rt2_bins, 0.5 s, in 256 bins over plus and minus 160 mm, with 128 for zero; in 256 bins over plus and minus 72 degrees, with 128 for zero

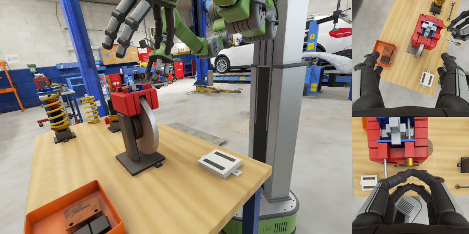R 485 203 259, 34 25 -91, 58 -81 0, 0, tips 18 -2 145, 18 6 146, -18 5 145, -18 -4 145. L 478 438 370, 42 -32 -85, -61 -79 0, 126, tips 18 74 147, 18 -74 146, -18 -74 146, -18 74 146. Base. Camera 430 839 331, -2 -95 -32, -99 6 -11

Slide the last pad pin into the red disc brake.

0 126 126 129 128 128 128 255 128 128 128 128 128 128 128 128 128 128 128 128 127 127 129 128 128 128 0 128 128 128 128 128 128 128 128 128 128 128 128 128 128 128
